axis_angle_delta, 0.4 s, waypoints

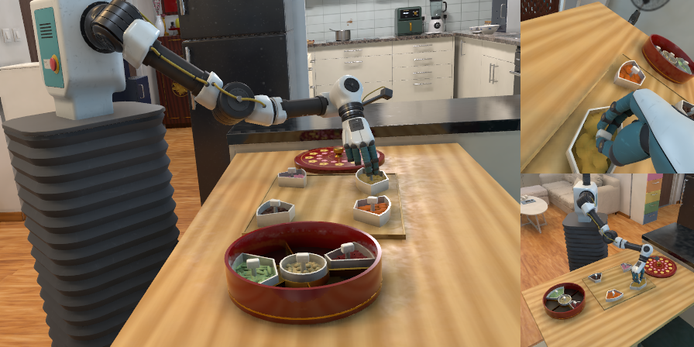R 464 -585 823, 11 -12 -99, -70 -71 0, 8, tips 15 36 124, 24 58 125, 6 58 125, -10 41 62, -21 39 56. Base. Camera -568 -1383 1215, 61 74 -28, 75 -65 -8

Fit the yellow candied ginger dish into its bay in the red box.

position: 0.1 0.0 4.9; rotation: -0.71 -0.71 -0.02 0.1; gripper: 0.0; thumb: 0.2 1.2 -0.4; index: -0.1 -0.6 -0.2; middle: 0.0 -0.5 -0.2; ring: 0.0 0.1 -0.5; little: 0.0 0.0 -0.3
base: 0.0 0.0 0.0
